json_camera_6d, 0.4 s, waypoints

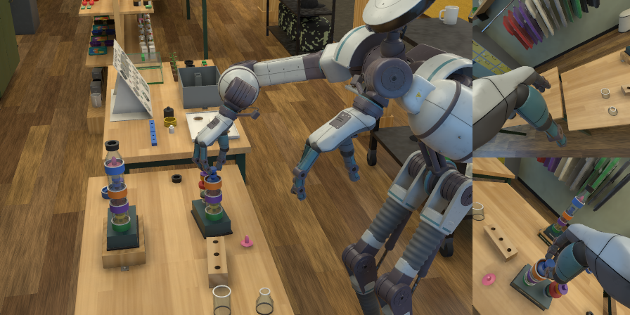R -76 30 1900, 1 90 44, -88 22 -42, 17, tips 22 37 153, 34 76 155, 9 74 154. L 194 51 1267, 0 89 45, 90 -20 39, 119, tips 22 14 152, 30 -130 154, 6 -130 154. Base. Camera 1123, -1 -89 -45
{"right": {"position": [-0.076, 0.030, 1.900], "rotation": [0.474, 0.383, -0.792, -0.880, 0.219, -0.421], "gripper": 0.017, "thumb": [0.022, 0.037, 0.153], "index": [0.034, 0.076, 0.155], "middle": [0.009, 0.074, 0.154]}, "left": {"position": [0.194, 0.051, 1.267], "rotation": [-0.433, -0.401, 0.807, 0.902, -0.196, 0.386], "gripper": 0.119, "thumb": [0.022, 0.014, 0.152], "index": [0.030, -0.130, 0.154], "middle": [0.006, -0.130, 0.154]}, "base": [0.000, 0.000, 0.000]}

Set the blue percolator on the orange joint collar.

{"right": {"position": [-0.076, 0.033, 1.902], "rotation": [0.475, 0.383, -0.792, -0.880, 0.218, -0.422], "gripper": 0.003, "thumb": [0.023, 0.045, 0.151], "index": [0.033, 0.072, 0.154], "middle": [0.009, 0.070, 0.153]}, "left": {"position": [0.194, 0.051, 1.267], "rotation": [-0.433, -0.401, 0.807, 0.902, -0.196, 0.385], "gripper": 0.119, "thumb": [0.022, 0.014, 0.152], "index": [0.030, -0.130, 0.154], "middle": [0.006, -0.130, 0.154]}, "base": [0.000, 0.000, 0.000]}
